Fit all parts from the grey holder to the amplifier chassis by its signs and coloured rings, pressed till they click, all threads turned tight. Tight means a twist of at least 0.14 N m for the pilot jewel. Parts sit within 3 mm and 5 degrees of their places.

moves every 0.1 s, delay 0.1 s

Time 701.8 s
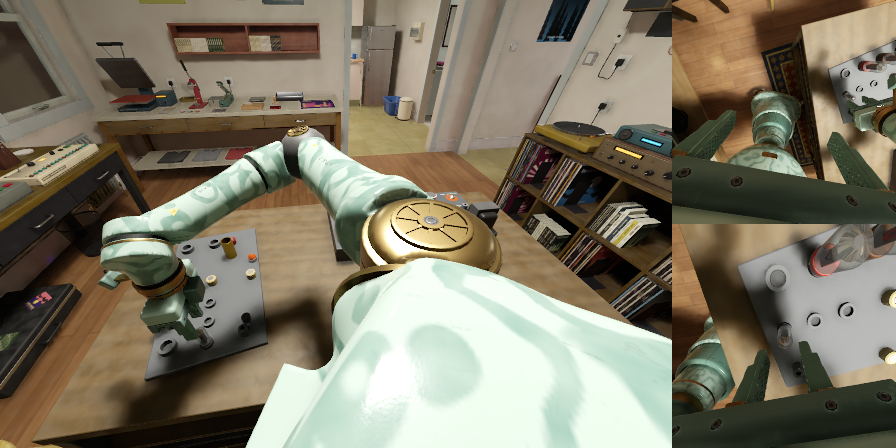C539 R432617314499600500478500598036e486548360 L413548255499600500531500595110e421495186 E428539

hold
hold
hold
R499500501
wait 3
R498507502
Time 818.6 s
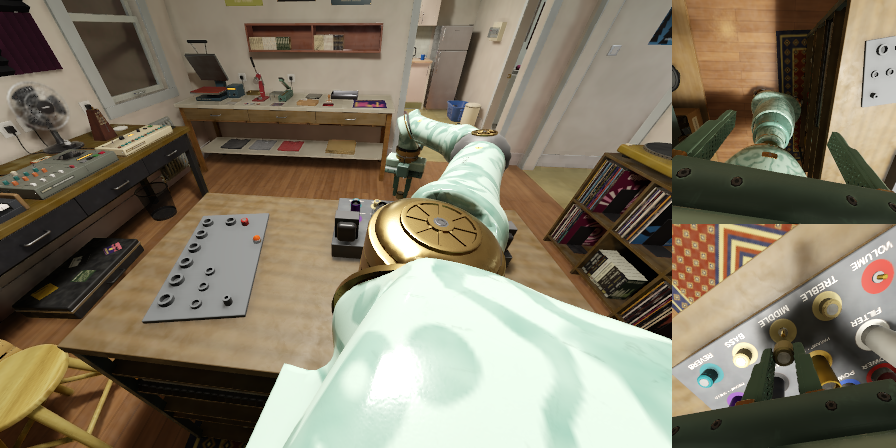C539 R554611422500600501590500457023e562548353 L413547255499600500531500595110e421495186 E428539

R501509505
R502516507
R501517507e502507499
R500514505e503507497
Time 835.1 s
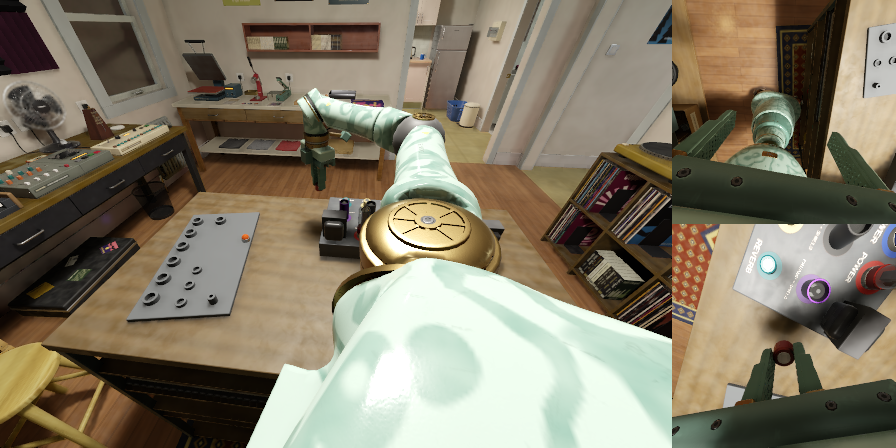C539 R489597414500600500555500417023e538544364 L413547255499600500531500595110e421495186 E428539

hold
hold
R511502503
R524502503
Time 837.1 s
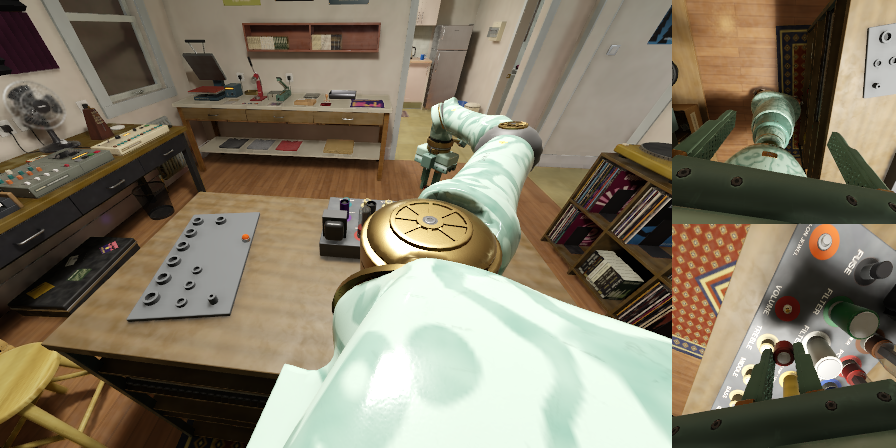C539 R578604418500600500557500418023e568545349 L413547255499600501531500595110e421495186 E428539

R508515504
R502508503
R500504503
hold
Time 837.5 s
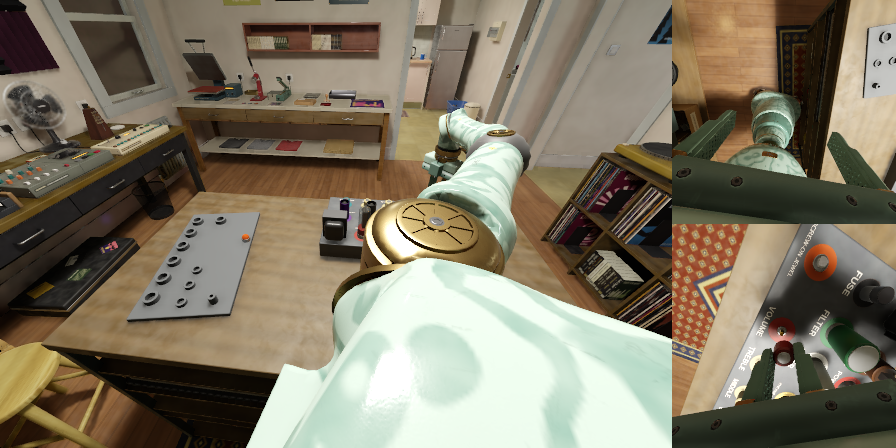C539 R581609418500600500557500418023e568547349 L413547255499600501531500595110e421495186 E428539

hold
R502509506
R504516508
R503517508
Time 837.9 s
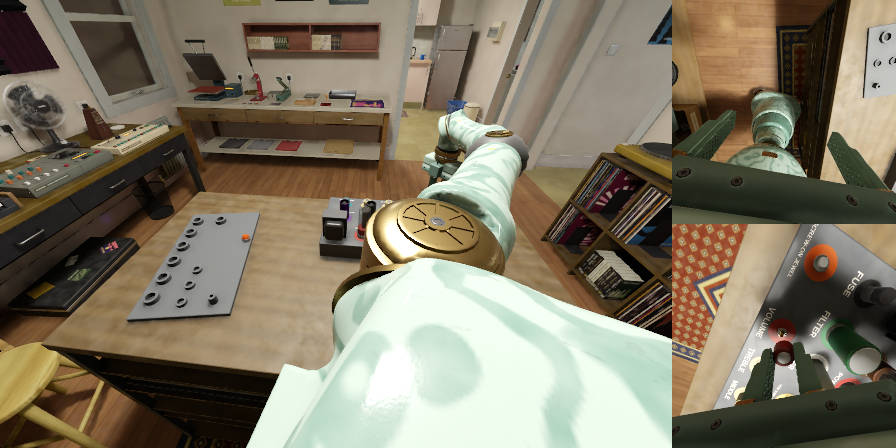C539 R581611418500600500557500418023e566547350 L413547255499600501531500595110e421495186 E428539

R502515506
R501511504
R501508503
R501507504
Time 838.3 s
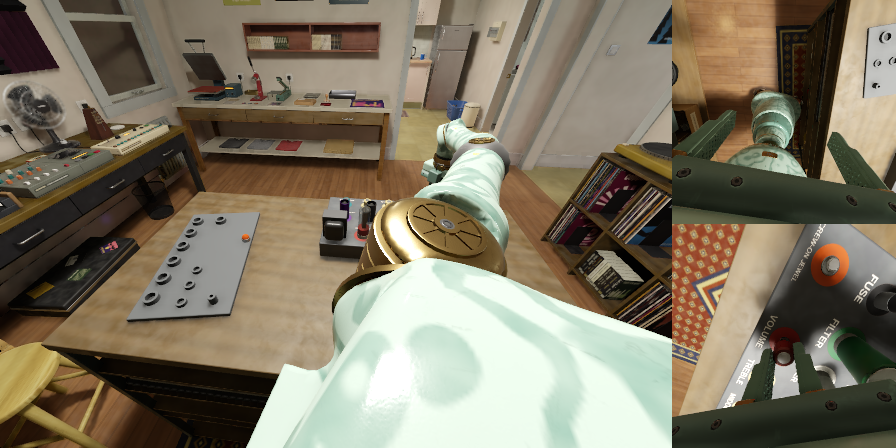C539 R582617419500600500557500418023e563551353 L413547255499600501531500595110e421495186 E428539

R501506504
hold
hold
R500503504
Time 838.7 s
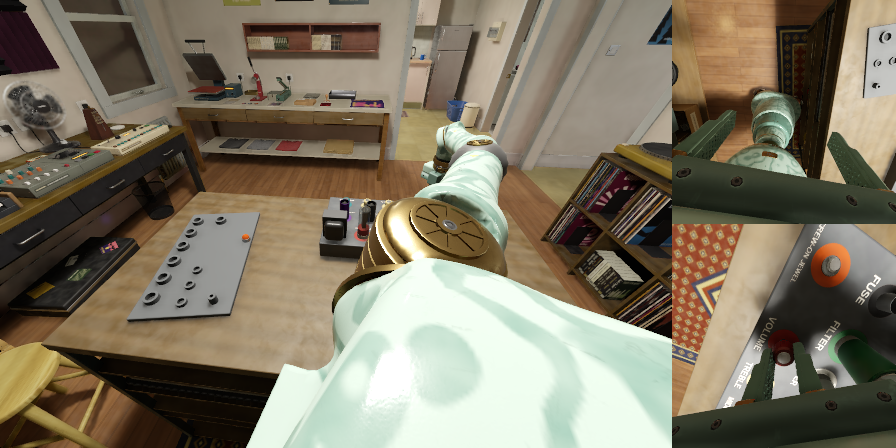C539 R582618419500600500557500418023e563552353 L413547255499600500531500595110e421495186 E428539

hold
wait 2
R501503504
R501503505
hold
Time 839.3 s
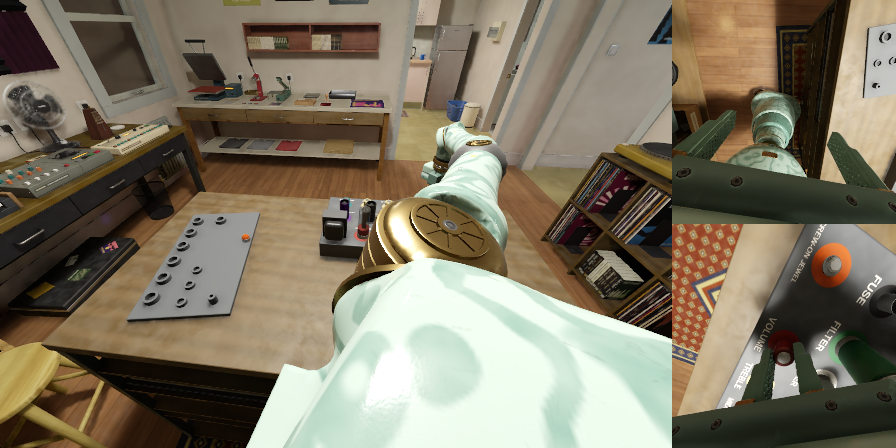C539 R582618420500600500557500418023e562552353 L413547255499600500531500595110e421495186 E428539

hold
R501507504
R501511504
R501512504
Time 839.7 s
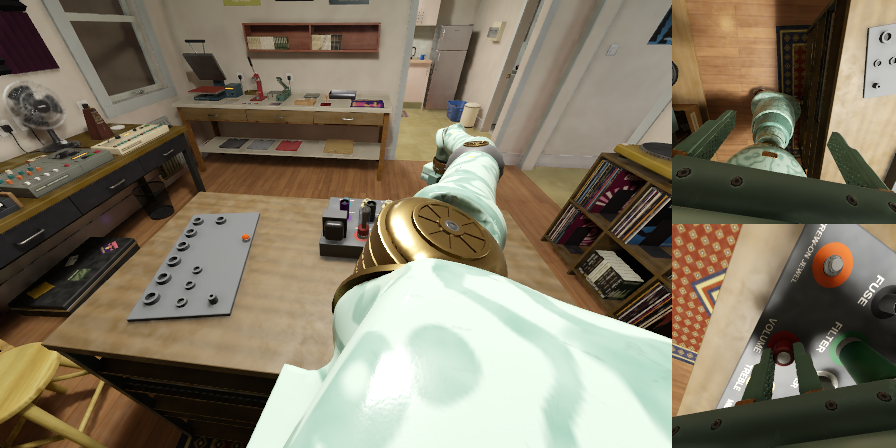C539 R582619419500600500557500418023e562552353 L413547255499600501531500595110e421495186 E428539

R500512505
R501516505
R501520505
hold
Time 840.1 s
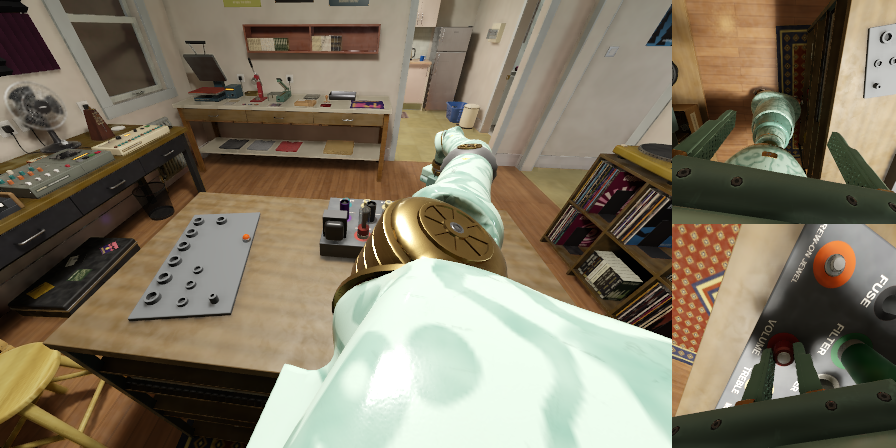C539 R582621421501600501557500418023e560554356 L413547255499600501531499595110e422495187 E428539

hold
hold
R501513505
R501507505
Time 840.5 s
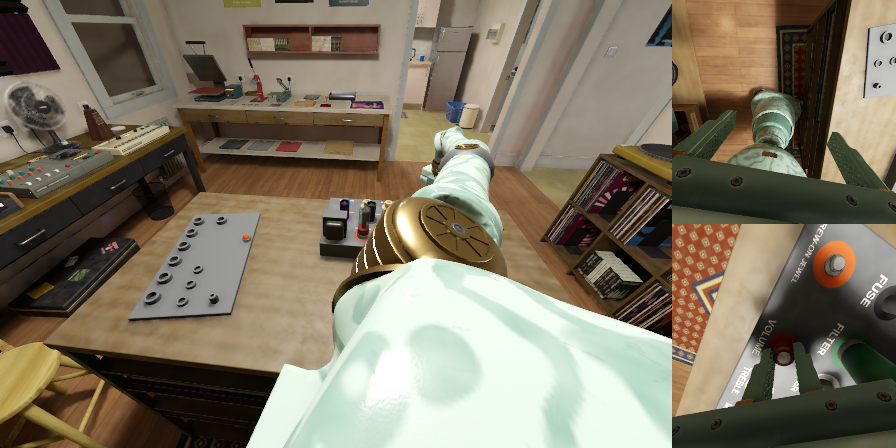C539 R583620420501600500557500418023e560554355 L413547255499600501531499595110e421495187 E428539

R500503505
R500501505
R500500505
hold
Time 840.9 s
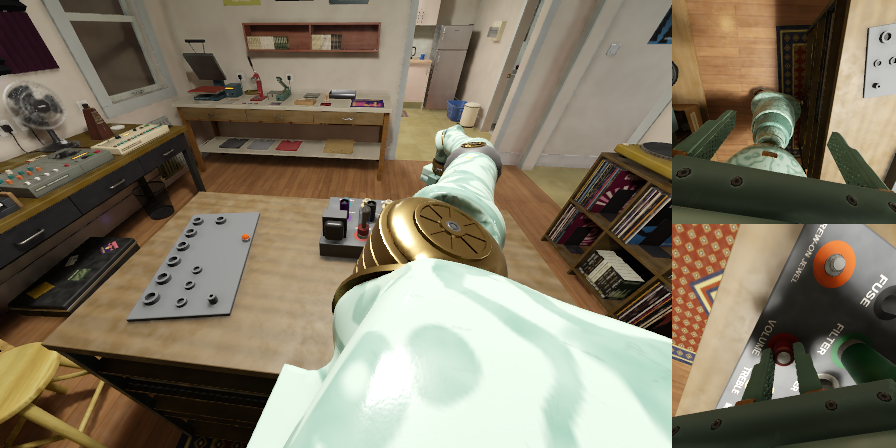C539 R582620419500600500557500418023e561553353 L413547255499600500531500595110e421495186 E428539

hold
R500500505500500500513
hold
hold
hold
